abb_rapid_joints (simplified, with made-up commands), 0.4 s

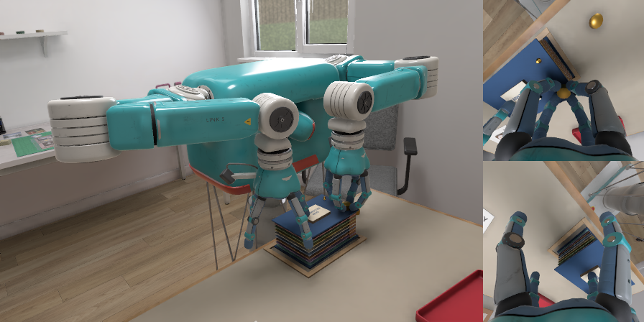R joints 80 78 -69 132 98 -85 -19, 347 -265 951, 0 1 -100, -1 100 1, 126, tips 0 -73 123, 72 0 123, 0 74 123, -72 0 123. L joints 99 8 -73 79 -86 90 -170, 377 -104 949, 1 0 -100, -17 99 0, 15, tips 0 15 122, 14 0 121, 0 -14 122, -15 0 122. Torso joints 401. Base. Camera 780 -653 1308, -76 55 -36, 61 79 -8
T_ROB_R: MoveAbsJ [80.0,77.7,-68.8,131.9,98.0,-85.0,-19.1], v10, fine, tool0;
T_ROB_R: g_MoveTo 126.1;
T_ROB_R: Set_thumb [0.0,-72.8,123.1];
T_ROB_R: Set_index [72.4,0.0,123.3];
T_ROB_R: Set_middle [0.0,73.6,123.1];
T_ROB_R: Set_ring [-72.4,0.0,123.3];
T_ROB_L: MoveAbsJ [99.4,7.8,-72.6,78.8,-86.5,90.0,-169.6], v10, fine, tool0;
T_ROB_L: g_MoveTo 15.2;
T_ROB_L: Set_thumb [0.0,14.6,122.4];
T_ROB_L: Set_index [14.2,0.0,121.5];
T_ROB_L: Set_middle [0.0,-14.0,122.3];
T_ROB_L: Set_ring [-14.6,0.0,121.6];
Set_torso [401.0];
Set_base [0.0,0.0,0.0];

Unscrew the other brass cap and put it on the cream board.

T_ROB_R: MoveAbsJ [80.0,77.4,-69.1,131.9,97.5,-85.4,-19.0], v10, fine, tool0;
T_ROB_R: g_MoveTo 116.6;
T_ROB_R: Set_thumb [0.0,-72.5,123.2];
T_ROB_R: Set_middle [0.0,64.0,125.7];
T_ROB_L: MoveAbsJ [99.5,7.1,-72.8,77.9,-86.7,89.8,-169.8], v10, fine, tool0;
T_ROB_L: g_MoveTo 0.2;
T_ROB_L: Set_thumb [0.0,-0.3,113.2];
T_ROB_L: Set_index [-5.2,0.0,110.3];
T_ROB_L: Set_middle [0.0,8.6,109.1];
T_ROB_L: Set_ring [4.7,0.0,110.4];
Set_base [0.2,0.0,0.0];
